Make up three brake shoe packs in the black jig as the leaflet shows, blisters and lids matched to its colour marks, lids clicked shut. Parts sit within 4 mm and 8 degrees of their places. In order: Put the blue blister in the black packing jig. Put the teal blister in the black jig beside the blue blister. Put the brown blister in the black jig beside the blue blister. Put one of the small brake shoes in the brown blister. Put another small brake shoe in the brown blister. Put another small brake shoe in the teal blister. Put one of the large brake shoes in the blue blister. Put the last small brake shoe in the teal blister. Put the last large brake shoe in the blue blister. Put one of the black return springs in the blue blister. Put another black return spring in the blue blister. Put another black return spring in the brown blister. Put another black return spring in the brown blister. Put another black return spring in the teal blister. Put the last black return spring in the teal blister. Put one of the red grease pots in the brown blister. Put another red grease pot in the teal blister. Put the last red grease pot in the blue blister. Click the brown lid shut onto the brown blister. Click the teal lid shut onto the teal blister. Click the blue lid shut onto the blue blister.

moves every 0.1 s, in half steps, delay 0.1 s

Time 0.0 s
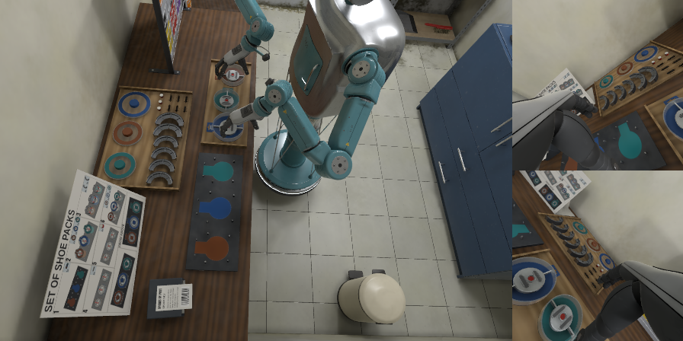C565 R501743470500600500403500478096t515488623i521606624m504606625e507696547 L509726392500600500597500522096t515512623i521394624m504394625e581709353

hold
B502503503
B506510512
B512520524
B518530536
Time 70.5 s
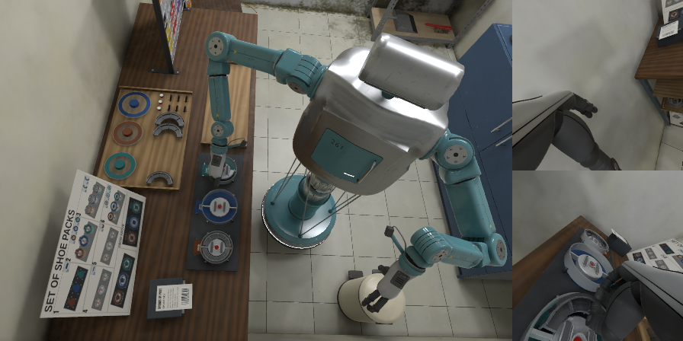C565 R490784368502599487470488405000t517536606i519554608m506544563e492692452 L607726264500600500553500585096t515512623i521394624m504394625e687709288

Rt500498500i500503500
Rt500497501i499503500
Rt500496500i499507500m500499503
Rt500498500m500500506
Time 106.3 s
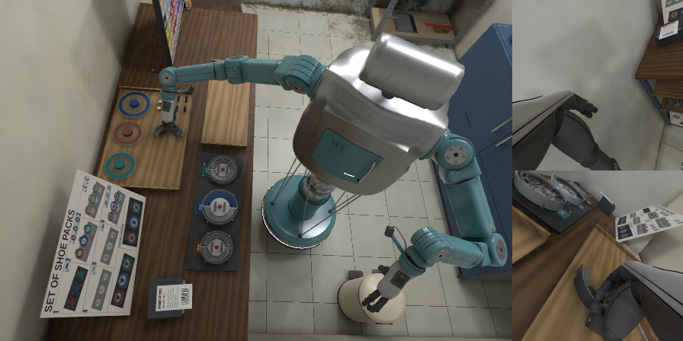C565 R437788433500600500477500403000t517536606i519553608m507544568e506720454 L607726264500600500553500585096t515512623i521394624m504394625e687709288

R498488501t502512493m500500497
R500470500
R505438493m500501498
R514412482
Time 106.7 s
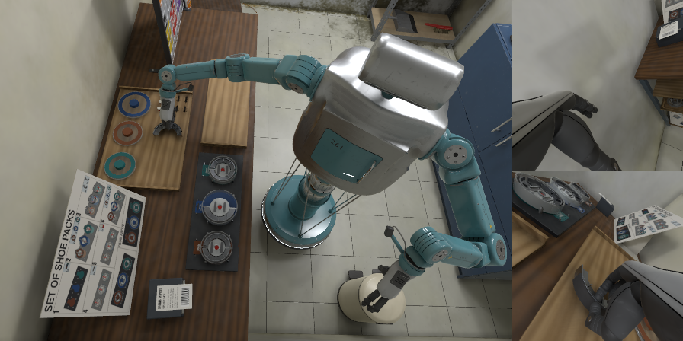C565 R437782432500600500477500403000t517536606i519553608m507544564e508718458 L607726264500600500553500585096t515512623i521394624m504394625e687709288

R534424453497500500500
R556456423494500499500e547508534
R568478405494500499500e548518526
R571486400493500501500e541520516
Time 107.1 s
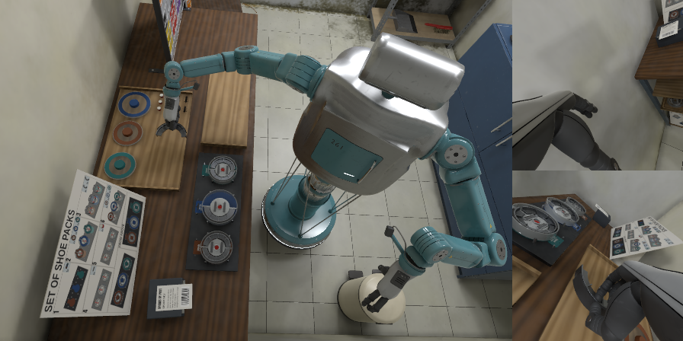C565 R446771421500600499476499403000t517536606i519553608m507545564e514717465 L607726264500600500553500585096t515512623i521394624m504394625e687709288

R573492399493500501500
R573494399494500499500
R573496399493500498500
R571498400492500499500
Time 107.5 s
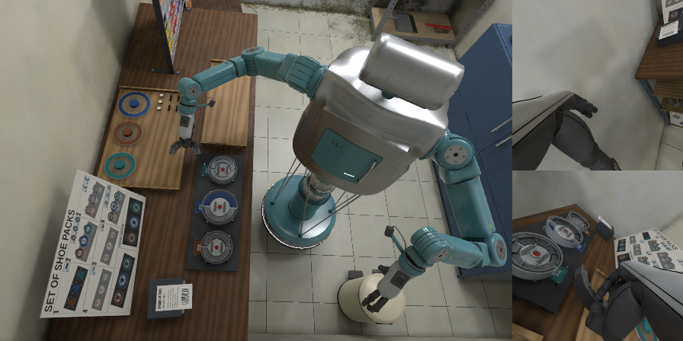C565 R461769399500600495476495403000t517536606i519553608m507545564e522721467 L607726264500600500553500585096t515512623i521394624m504394625e687709288

R571502400493500501500
R571504400493500501500
R571508400493500501500
R571512400494500499500
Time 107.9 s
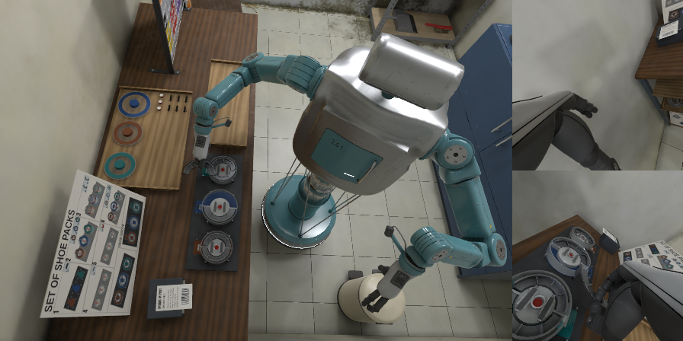C565 R477770378499600491476491403000t517536606i519553608m507545564e524726464 L607726264500600500553500585096t515512623i521394624m504394625e687709288

R570514404494500499500
R566516409493500501500e518552445
R552514431
R535508454
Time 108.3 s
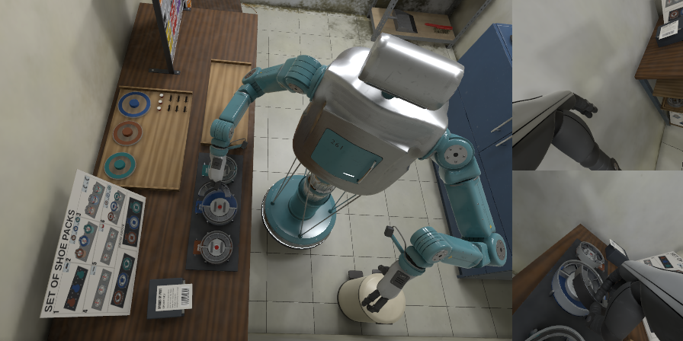C565 R492773358499599487476487404000t517536606i519553608m507545564e525736454 L607726264500600500553500585096t515512623i521394624m504394625e687709288

R517504476497500500500
hold
hold
hold
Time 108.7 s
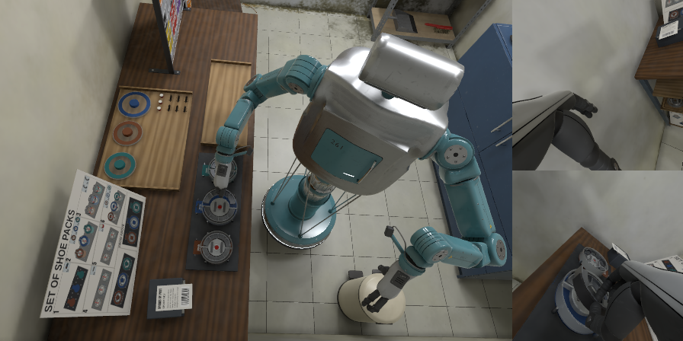C565 R495774353499599486475486404000t517536606i519553608m507545564e527740449 L607726264500600500553500585096t515512623i521394624m504394625e687709288

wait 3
R500500503
hold
R500500500
hold
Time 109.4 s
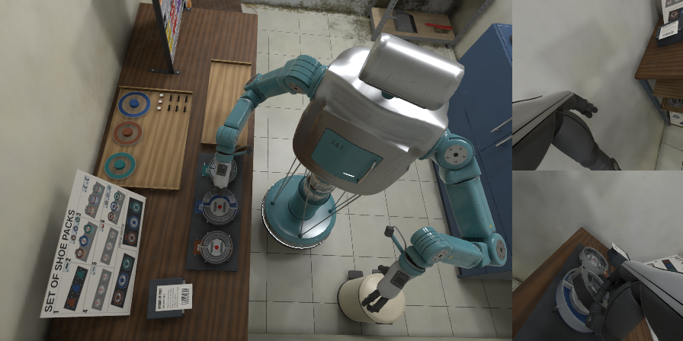C565 R495774354499599486475486404000t517536606i519553608m507545564e527739449 L607726264500600500553500585096t515512623i521394624m504394625e687709288

hold
R503510498491502505500
R503524495480506511500
R503536498482506509500
R503540500487504506500
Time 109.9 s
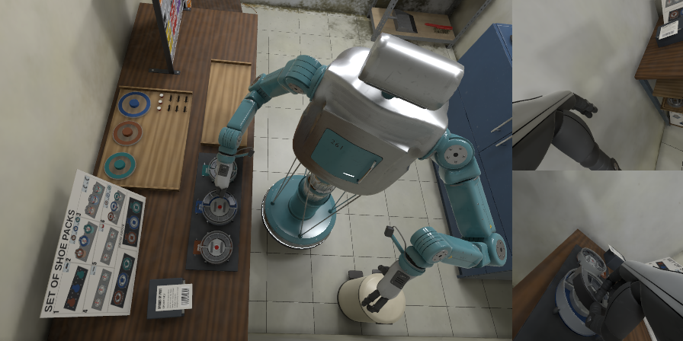C565 R495778352495597477474477406000t517536606i519553608m507545564e532741451 L607726264500600500553500585096t515512623i521394624m504394625e687709288

R501528504
R500512510502500499500
R501502514510500500500
R501500514516500500500
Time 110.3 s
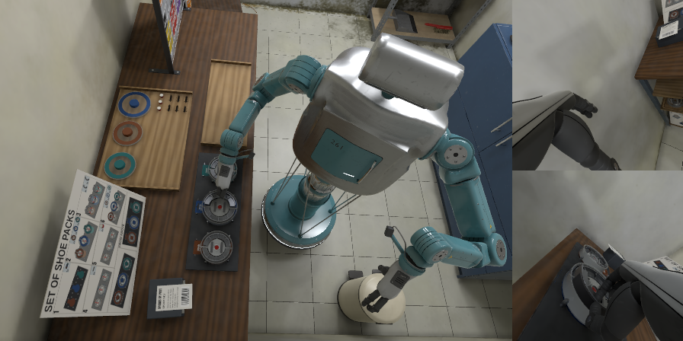C565 R495783354494597475473475407000t517536606i519553608m507545564e536741452 L607726264500600500553500585096t515512623i521394624m504394625e687709288

R501502504526500497500
R499506493536500497500
R498506491527500499500t502512494i503488491m500500499
hold
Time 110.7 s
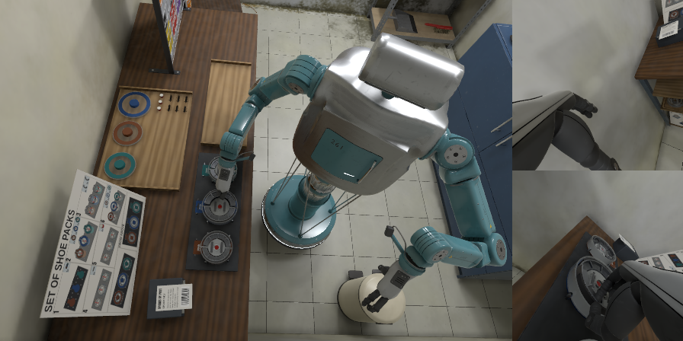C565 R495784355494600495473494404000t517536606i519553608m507545564e532742448 L607726264500600500553500585096t515512623i521394624m504394625e687709288

hold
R501498502
hold
hold
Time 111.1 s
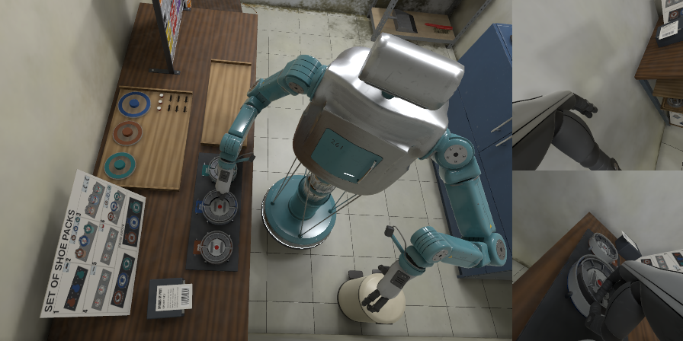C565 R495784355495600497473496404000t517536606i519553608m507545563e530743446 L607726264500600500553500585096t515512623i521394624m504394625e687709288

R500500500t501507497i502492495
Rt500501499i500498499
Rt500499500i500501500
Rt500498500i499502500
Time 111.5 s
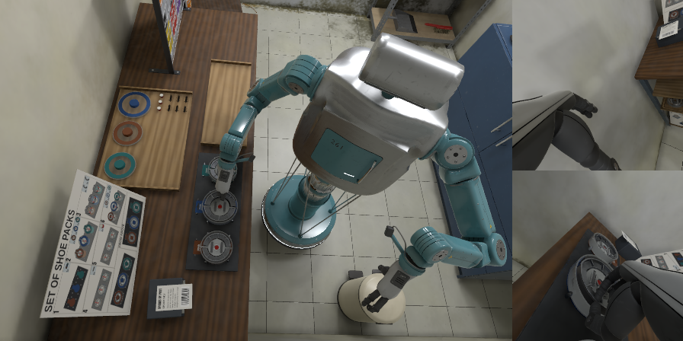C565 R495784355495600497473496404000t517535606i519553609m507545563e530743446 L607726264500600500553500585096t515512623i521394624m504394625e687709288

Rt500497500i499502499
Rt500497500i499503499m500500501
Rt500496501i499507500m500499505
Rt500499500m500499506
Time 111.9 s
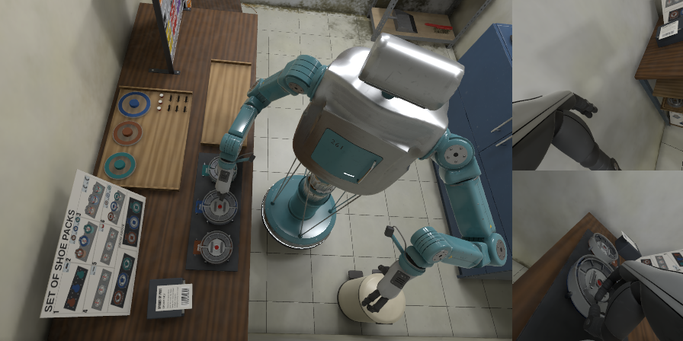C565 R495784355495600497473496404003t517532606i518557608m507545563e530743446 L607726264500600500553500585096t515512623i521394624m504394625e687709288

Rm500500506
Rm499500506
Rm499500505
Rm500500502
